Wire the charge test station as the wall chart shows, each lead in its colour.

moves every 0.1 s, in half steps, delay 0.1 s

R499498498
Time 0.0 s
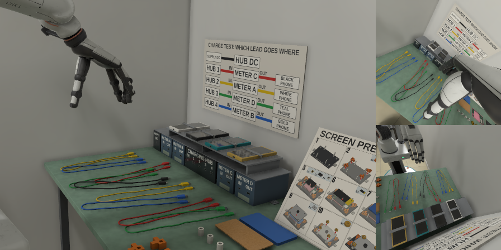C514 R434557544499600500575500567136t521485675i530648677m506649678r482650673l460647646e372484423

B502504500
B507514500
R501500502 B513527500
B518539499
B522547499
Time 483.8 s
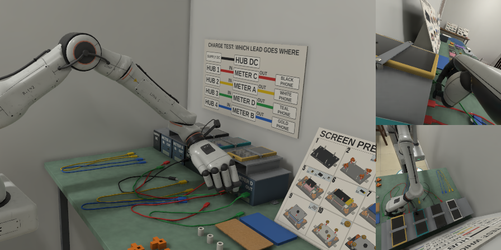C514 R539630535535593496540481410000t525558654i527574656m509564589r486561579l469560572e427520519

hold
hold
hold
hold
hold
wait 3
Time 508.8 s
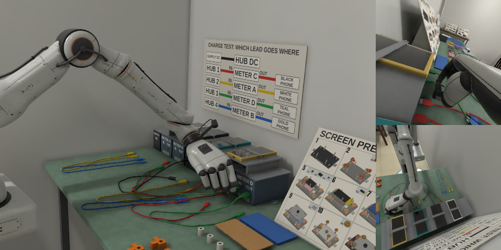C514 R537630534535594496540481410000t525558655i527573657m509564589r486561579l469560572e425517518

hold
hold
hold
hold
hold
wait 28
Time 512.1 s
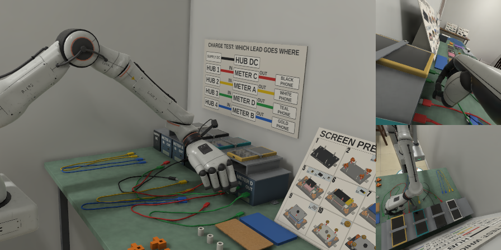C514 R537630534535594496540481410000t525558655i527573657m509564589r486561579l469560572e425517518

hold
hold
hold
hold
hold
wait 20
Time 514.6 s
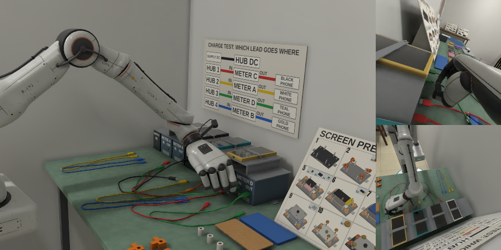C514 R537629534535594496540481410000t525558655i527573657m509564589r486561579l469560572e425517518

hold
hold
hold
hold
hold
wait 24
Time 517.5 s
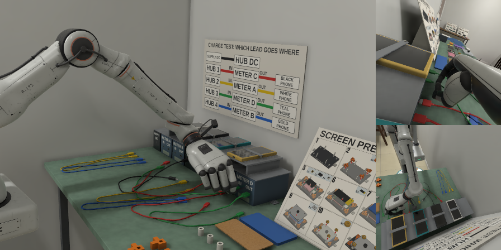C514 R537630534535594496540481410000t526558655i527573657m509564589r486561579l469560572e425517518

hold
hold
hold
hold
hold
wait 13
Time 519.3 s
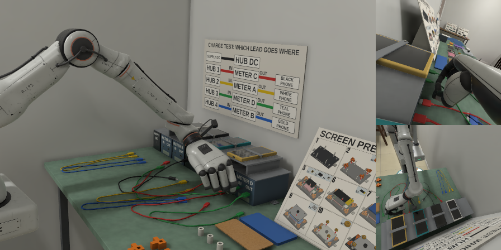C514 R537630533535594496540481410000t526558655i527573657m509564589r486561579l469560572e425517518

hold
hold
hold
hold
hold
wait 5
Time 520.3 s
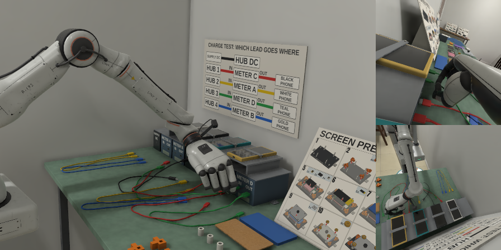C514 R537630534535594496540481410000t526558655i527573657m509564589r486561579l469560572e425517518

hold
hold
hold
hold
hold
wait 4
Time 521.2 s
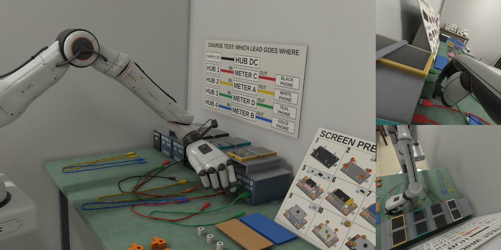C514 R537630534535594496540481410000t526557655i527573657m509564589r486561579l469560572e425517518

hold
hold
hold
hold
hold
hold
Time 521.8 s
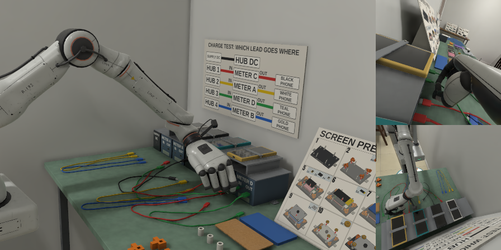C514 R537630534535594496540481410000t526557655i527573657m509564589r486561579l469560572e425517518

hold
hold
hold
hold
hold
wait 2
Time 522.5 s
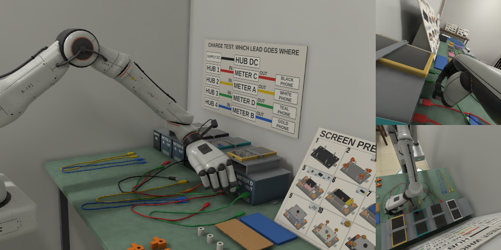C514 R537630534535594496540481410000t525557655i527573657m509564589r486561579l469560572e425517518

hold
hold
hold
hold
hold
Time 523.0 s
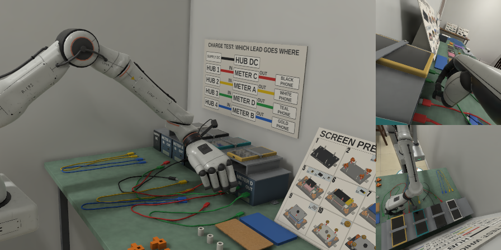C514 R537629534535594496540481410000t525557655i527573657m509564589r486561579l469560572e425517518

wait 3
R489502484
R494500477
R491496482
R487492489
R484492494
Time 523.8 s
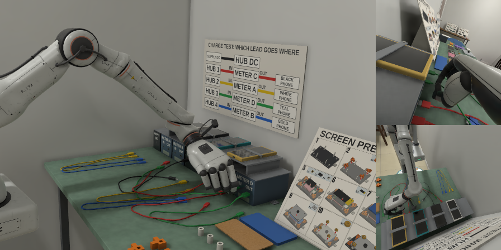C514 R537629533535594496540481411000t525557655i527572657m509564589r486561579l469560572e425516518

R482492497
R481494499
R481498499
R483506499t502520489
R483510499
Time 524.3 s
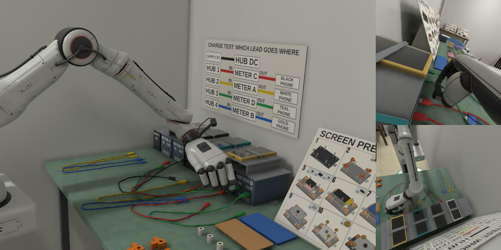C514 R536628534535594495540481410000t526557655i527572657m509564589r486561579l469560572e424516518

R486512496
R489514491
R492514486
R493512481
R493508481
